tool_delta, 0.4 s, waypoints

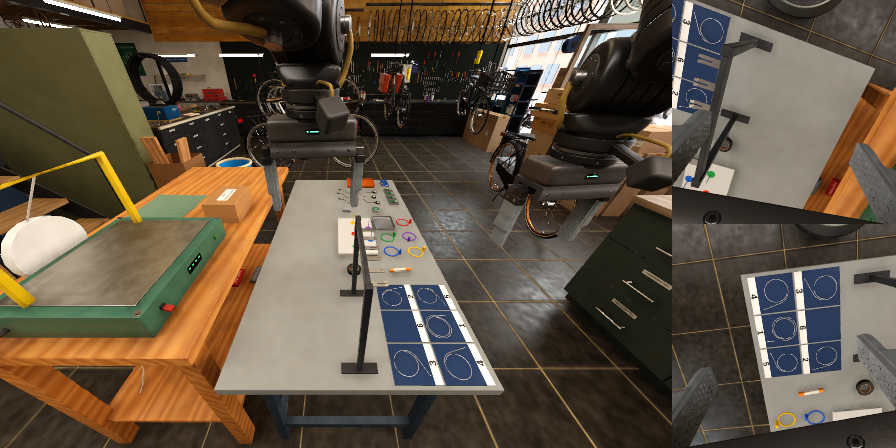R 315 210 289, 0 100 0, -99 0 -11, 110. L -31 164 317, 0 100 0, -99 0 -11, 110. Base. Camera 1475, 0 55 83, 100 0 0

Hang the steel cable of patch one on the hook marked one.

R475453555492465485476 L499501500 B500500500
